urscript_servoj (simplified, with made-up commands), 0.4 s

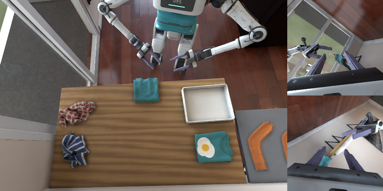R joints 46 62 -102 116 -102 -19 28, 386 -66 798, 49 83 -28, -33 47 82, 78. L joints 61 63 -118 119 -103 -17 13, 355 68 792, 39 -85 -36, 59 53 -61, 78. Torso joints 335. Base. Camera 971 86 1899, -27 -15 -95, -28 96 -7
right: servoj([0.7981, 1.0838, -1.7733, 2.0205, -1.7864, -0.3252, 0.4937])
right: rq_move(99)
left: servoj([1.0603, 1.0998, -2.0616, 2.0770, -1.8006, -0.2966, 0.2236])
left: rq_move(99)
set_torso([0.335])
set_base([0.000, 0.000, 0.0000])

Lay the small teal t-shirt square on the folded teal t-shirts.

right: servoj([0.7234, 0.9948, -1.7446, 1.9445, -1.6961, -0.5502, 0.5037])
left: servoj([0.9564, 0.9935, -2.0187, 1.9945, -1.7529, -0.4771, 0.2795])
set_torso([0.333])
set_base([0.000, 0.000, -0.0001])
